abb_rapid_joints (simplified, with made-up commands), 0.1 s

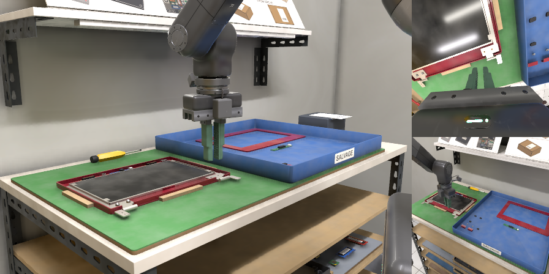R joints 14 42 95 -1 44 21, 494 -173 875, -1 -1 -100, -56 -83 1, 13. Torso joints 462. Base. Camera 179 532 1064, 42 -89 -20, -91 -42 0
MoveAbsJ [13.6,42.0,94.6,-0.6,43.6,21.1], v10, fine, tool0;
g_MoveTo 12.5;
Set_torso [461.6];
Set_base [0.0,0.0,0.0];

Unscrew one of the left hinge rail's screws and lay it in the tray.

MoveAbsJ [7.6,43.6,93.3,-0.1,42.9,27.7], v400, fine, tool0;
Set_base [0.0,-0.1,0.0];
